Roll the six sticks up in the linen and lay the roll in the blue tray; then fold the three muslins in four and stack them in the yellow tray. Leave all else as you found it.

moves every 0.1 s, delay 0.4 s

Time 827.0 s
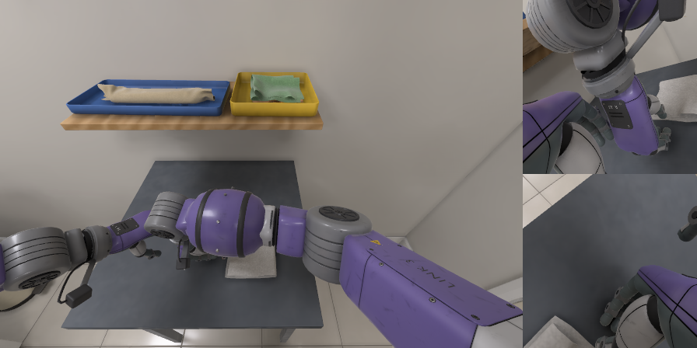C545 R470631310562576521422563500014t515532624i521561626m504561625r487562622e529572287 L443614308516597520438526426051t515486624i520420625m504420625r487420621e375539234 E500545

R498485503501499509500
Rr500499500
hold
Li501498501
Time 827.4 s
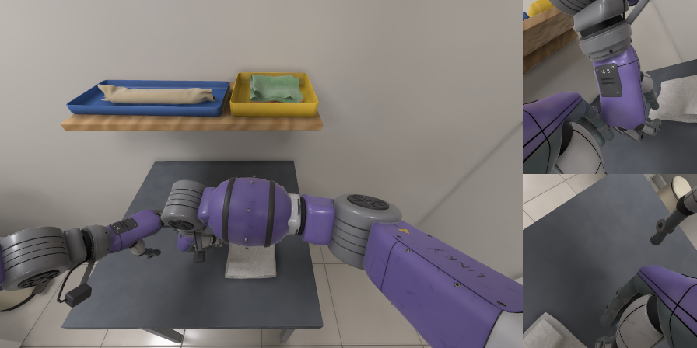C545 R469624311546585525412547500014t515532624i521561626m504561625r487562622e540570291 L443615309516597520438526426050t515486624i520421625m504420625r487420621e375539233 E500545

R501500499500500500500
R508499499500500504500r500500499 Li501498500
R518499500500500508500 L501500500500500500500
R531500501500500512500r500501500 Li499500500
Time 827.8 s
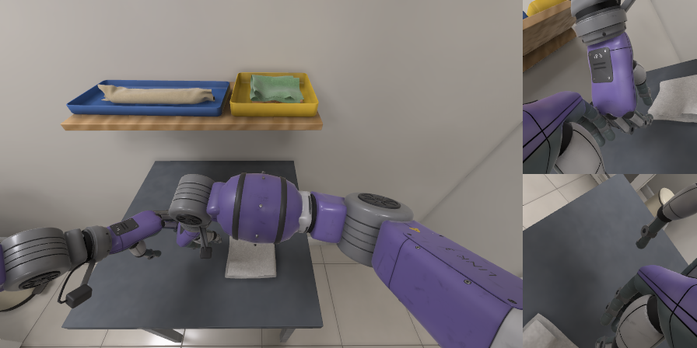C545 R469621312541588526409542500014t515532624i521561626m504561625r487561622e544569291 L443615308517597519438526426049t515486624i521422625m504420625r487420621e375540233 E500545

R539500500500500516500 L500500500
R544499499500500518500 Li499501500
R544498499499500519500 L501500500
R544499500499500519500 L509502500499499501500
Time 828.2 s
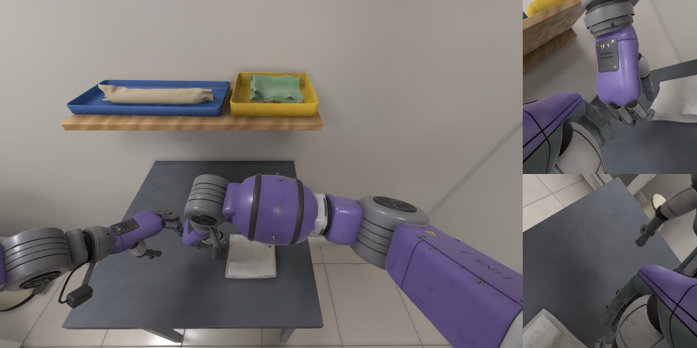C545 R472621312536590526407537500014t515532624i521561626m504561625r487561621e550571291 L444615308517597519438526426050t515486624i522420626m504420625r487420621e375540234 E500545

R543499500499500518500 L519504500498498502500
R543500500500500518500 L531506501496497503500
R542500500500500519500 L539507502495496504500t500502500i500498500m500498500r500499500e512534523
R543502499499500519500 L543508502494495504500
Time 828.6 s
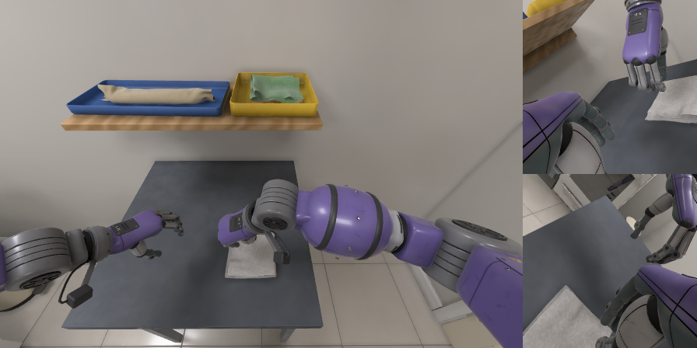C545 R488621311512596526401513500014t515532624i521561626m504561625r487562621e577574282 L444615308517597520438526426050t515486624i521421626m504420625r487420621e375540234 E500545

R544503500499500519500 L544508502494495504500m500499500
R543507501500500518500 L544508501494495504500
R543509501500501518500e514508460 L543508501495495504500
R543510500499500519500 L543508501495496504500
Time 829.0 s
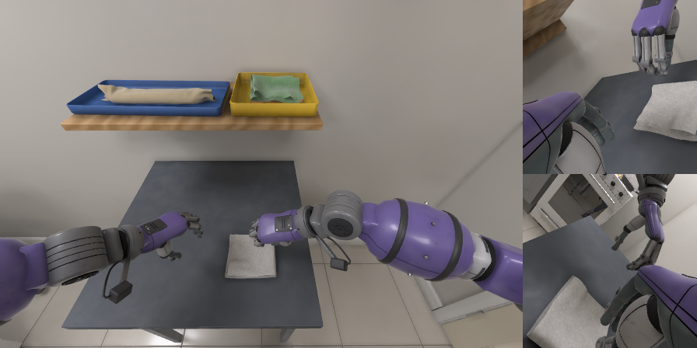C545 R507620311483595526402482500014t515532624i521561626m504561625r487562621e600571266 L457618308511598514441518422052t515486624i521420626m504419625r487419621e378550240 E500545

R542510499500500519500 L542508501494496504500t500502500i500498500m500498500r500498500
R542511499500500519500 L537510501495496504500
R541511499500500519500 L527511501497497503500e528518517
R535511499500500517500e486522489 L515513500
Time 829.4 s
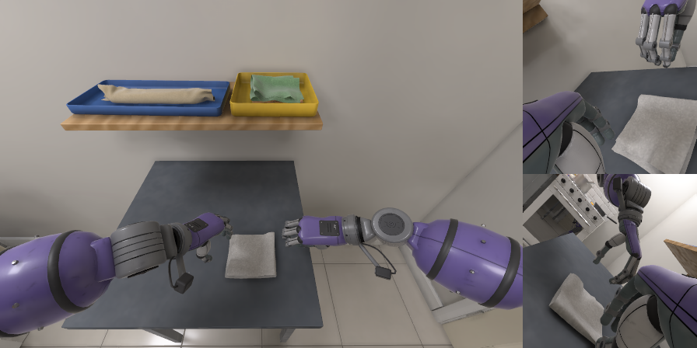C545 R524622311459587526410457500014t515532624i521561626m504561625r487562621e612568250 L475621309505600506446508416053t515487624i521419626m504419625r487419621e389567252 E500545

R529513499500500515500t500498500i500503500m500503500r500502500e482525494 L508514500
R519516499500500512500t500495500i500505500m500505500r500505500e479525499 L504516499
R513518499500500510500t500498500i500502500m500502500r500502500e478523503 L504514500500500500500
R510518500499499508500t500494500i500506500m500505500r500506500e477521506 L503512500
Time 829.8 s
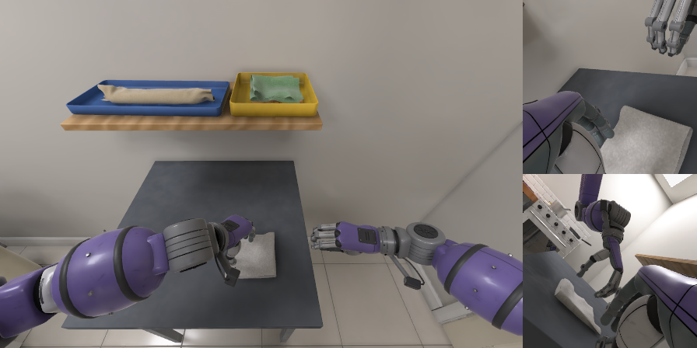C545 R539625310440575526422438500014t515532624i521561626m504561625r487562621e611574239 L488625309500600500450500414057t515489624i521418626m504417625r487417621e404579261 E500545

R510518500499499508500t500498500i500502500m500502500r500502500e477519510 L502510500
R509517500499500508500t500493500i500507500m500507500r500507500 L501507500
R509517499500500508500t500493500i500507500m500507500r500507500 L501504500
R507514500500500506500 L500503500
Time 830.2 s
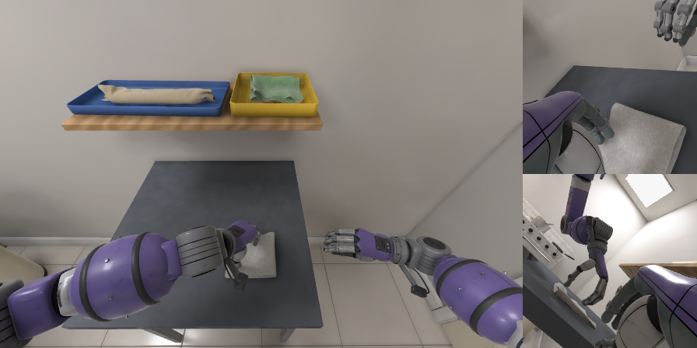C545 R549631310426562527436423500021t515529624i521565626m504565625r487566622e603584238 L491632309500600500450500413057t515489624i521417626m504417625r487417621e407582261 E500545

R505511500500500504500 L500503500
L499503500
L500502500
R500500500
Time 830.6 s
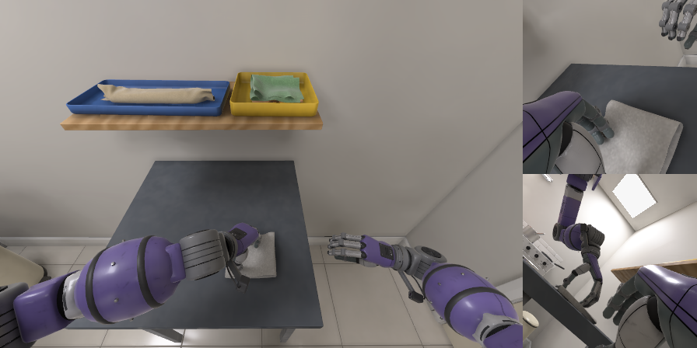C545 R553638310420553527445417500037t515521624i521573626m504573625r487574622e595590243 L492634309500600500450500414057t515489624i521417626m504417625r487417621e408583261 E500545

hold
hold
hold
L503500500m501500500
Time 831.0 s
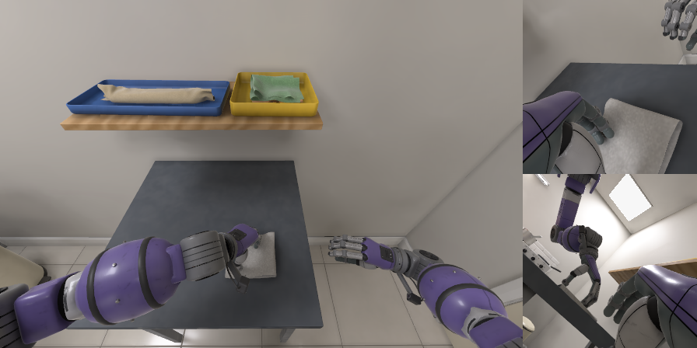C545 R554639310418551527447415500040t515520624i521574626m504574625r487575622e591591247 L491635309500600500450500413057t515489624i521417626m504417625r487417621e408583260 E500545

L507500500
L512500500
L515500500
L517500500
L517500500
L516500500m499500500
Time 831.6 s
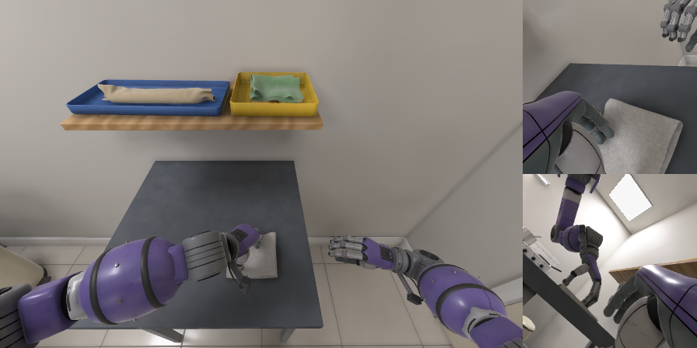C545 R554640310418551527447415500040t515520624i521574626m504574625r487575622e591591247 L493635309500600500450500413057t515489624i521417626m504417625r487417621e409584261 E500545

L517500500
L516500500
L516500500e514502507
L517500500
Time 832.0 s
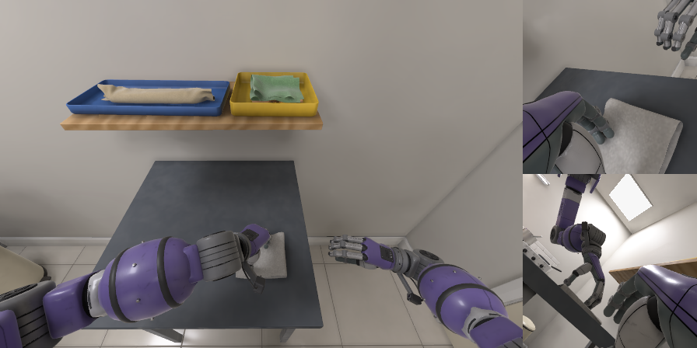C545 R554640310418551527447415500040t515520624i521574626m504574625r487575622e591591247 L499635308500600500450500413057t515489624i521417626m505417625r487417621e415587263 E500545

R500500500 L518500500
L517500500
L516500500
L516500500
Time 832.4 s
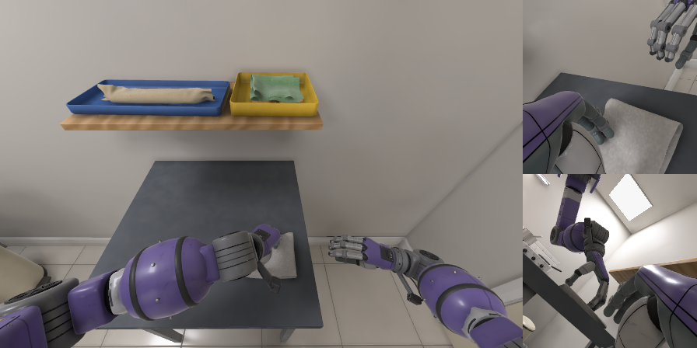C545 R554640310418551527447415500040t515520624i521574626m504574625r487575622e591591247 L505635308500600500450500413057t515489624i521417626m504417625r487417621e421589265 E500545

L516500500
L517500500
L517500500
L513500500
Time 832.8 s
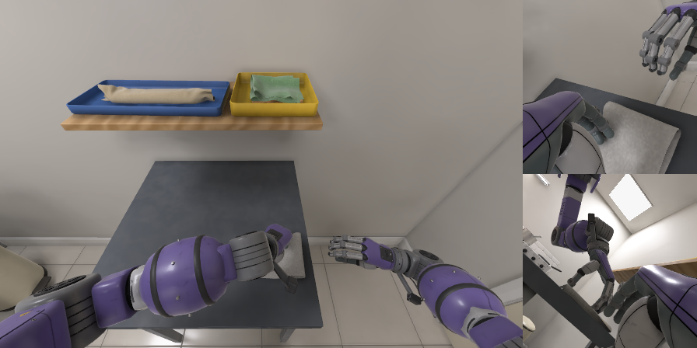C545 R554640310418551526447415500040t515520624i521574626m504574625r487575622e591591247 L513635309500600500450500413057t515489624i521417626m504417625r487417621e428591267 E500545

L509500500
L505500500
hold
hold
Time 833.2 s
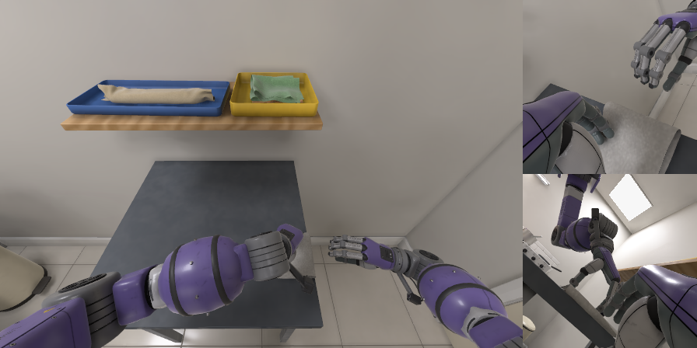C545 R554640310418551527447415500040t515520624i521574626m504574625r487575622e591591247 L519635308500600500450500413057t515489624i521417626m504417625r487417621e434592268 E500545

L501500500
L502500500
L503500500
L504500500
L505500500
